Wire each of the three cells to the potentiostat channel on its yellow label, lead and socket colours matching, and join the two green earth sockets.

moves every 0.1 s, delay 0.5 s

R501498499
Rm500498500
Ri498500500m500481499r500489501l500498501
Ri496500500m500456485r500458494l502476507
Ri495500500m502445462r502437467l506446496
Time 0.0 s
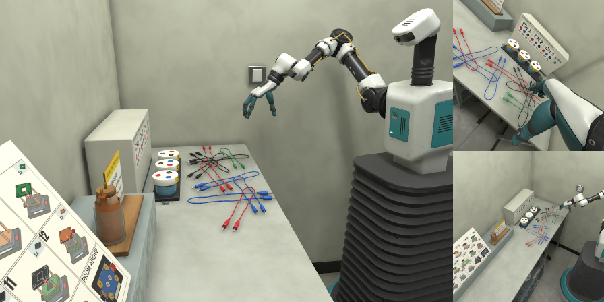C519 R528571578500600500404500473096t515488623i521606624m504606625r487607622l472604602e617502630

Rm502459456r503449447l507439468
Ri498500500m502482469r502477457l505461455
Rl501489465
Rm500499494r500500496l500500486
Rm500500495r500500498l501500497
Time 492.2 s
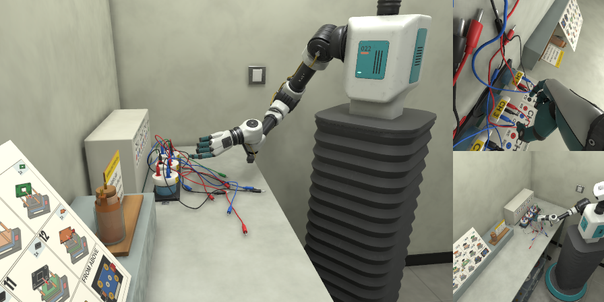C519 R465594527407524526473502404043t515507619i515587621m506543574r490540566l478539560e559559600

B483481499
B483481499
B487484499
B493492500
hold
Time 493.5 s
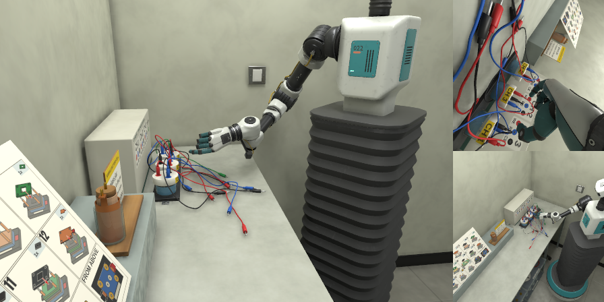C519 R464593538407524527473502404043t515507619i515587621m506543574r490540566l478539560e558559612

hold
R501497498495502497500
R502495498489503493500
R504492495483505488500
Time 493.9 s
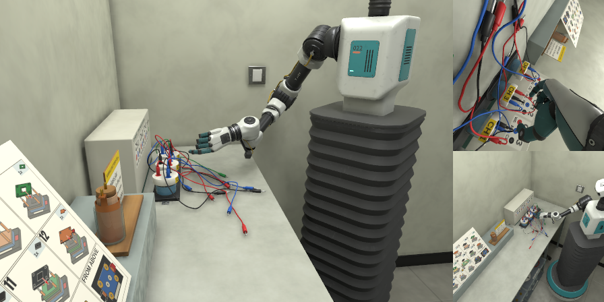C519 R464594540407524526473502404043t515507619i515587621m506543574r490540566l478539560e558559612

R506490492479506484500
R508490490477506482500
R508492489477507480500
R508495488479507479500
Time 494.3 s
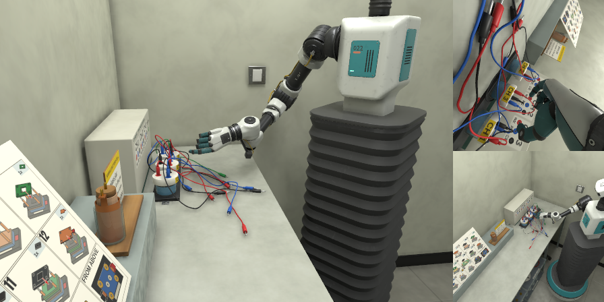C519 R464594539407526527472500404043t515507619i515587621m506543574r490540566l478539560e558559612

R509499488480507478500
R510502487481506476500
R510506487483506475500
R510509488485507474500
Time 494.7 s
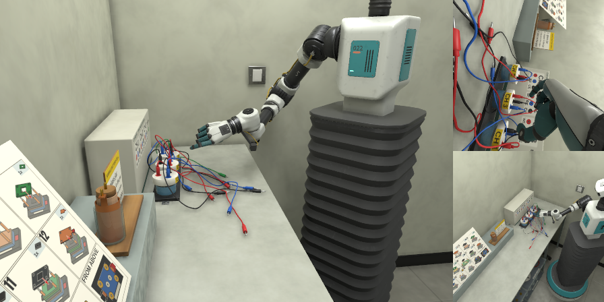C519 R467591537420556521461478411043t515507619i515587621m506543574r490540566l478539560e553553616

R509511489486507474500
R509513490487506473500
R509514492487506473500
R508515494487507473500
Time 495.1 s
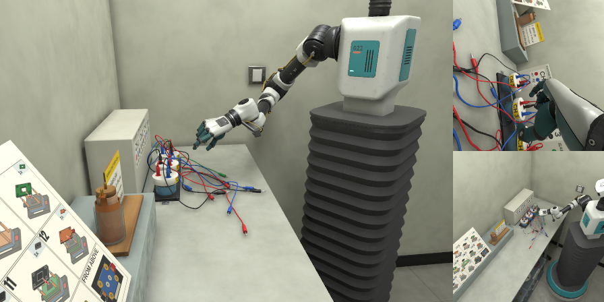C519 R471592532441580509446469422043t515507619i515587621m506543574r490540566l478539560e547548618

R507515495487508473500
R505514497486508475500
R503513499486508479500
R501516501491506488500
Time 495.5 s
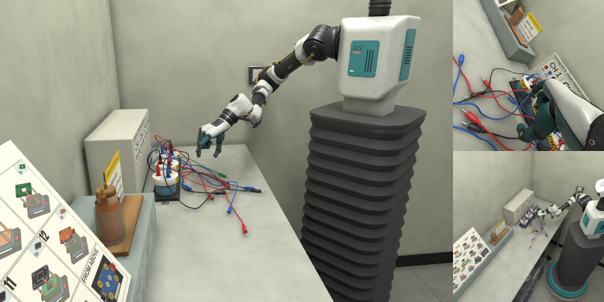C519 R476598528475597494429477433043t515507619i515587621m506543574r490540566l478539560e539540618

R501519499
R502517498499500499500
R502511498
hold
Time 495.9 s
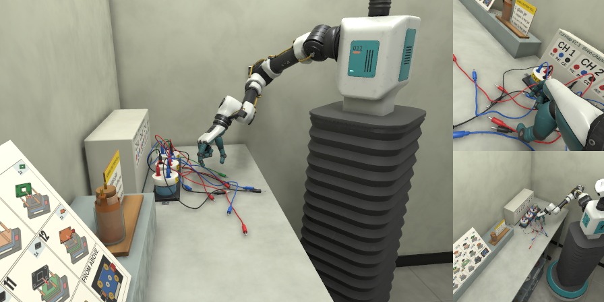C519 R481604525511596475417495444043t515507619i515587621m506543574r490540566l478539560e532533618

R500501499
hold
hold
hold
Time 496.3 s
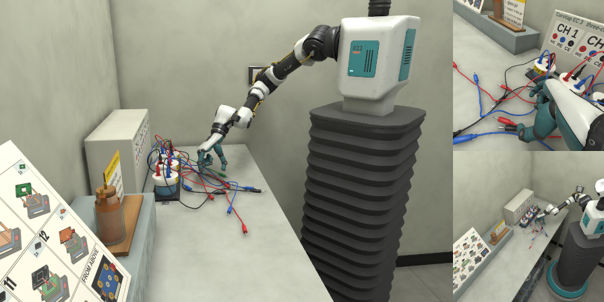C519 R482612525520592466414500449043t515507619i515587621m506543574r490540566l478539560e540545616

R506497492496499504500
R512496485491498508500
R515497481489497510500
R515497481488497510500
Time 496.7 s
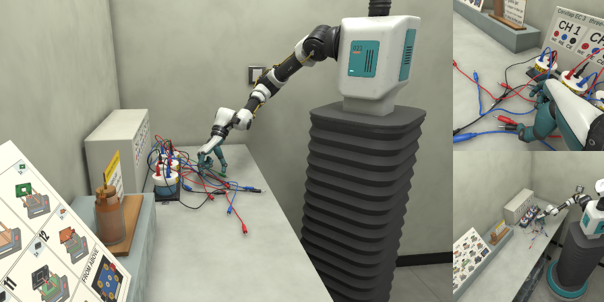C519 R481613525520592466414500449043t515507619i515587621m506543574r490540566l478539560e540546615

R514497481488497510500
R513499483489498509500
R510508487493498505500
R506517491497499502500
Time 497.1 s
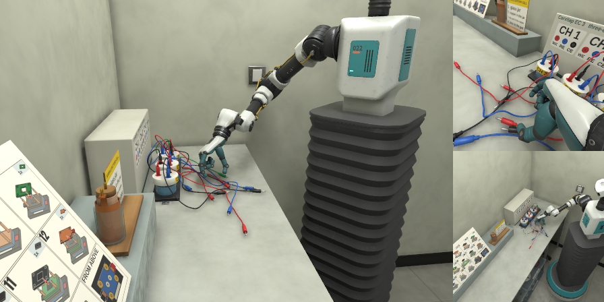C519 R483612522516591461415492448043t515507619i515587621m506543574r490540566l478539560e544549615

R502519495
R501516498
R499508502
R497503507
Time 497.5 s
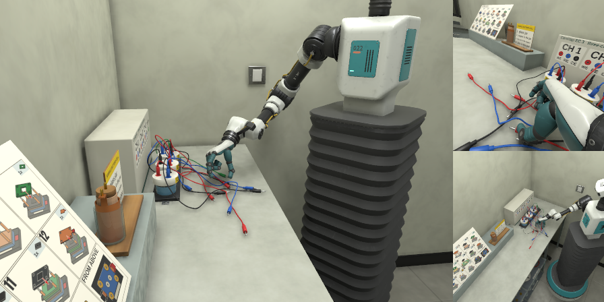C519 R489612514504584446420470448043t515507619i515587621m506543574r490540566l478539560e559561610

R495500510
R495500510
R499500510
R504500510t497499500
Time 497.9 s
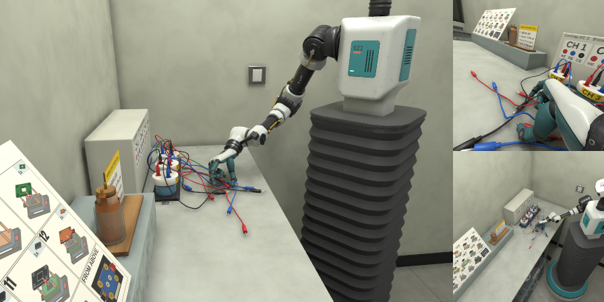C519 R490619512504583445421469448043t515507619i515587621m506543574r490540566l478539560e562565607

R509499510
R514499510
R518499509t497497500
R520500507
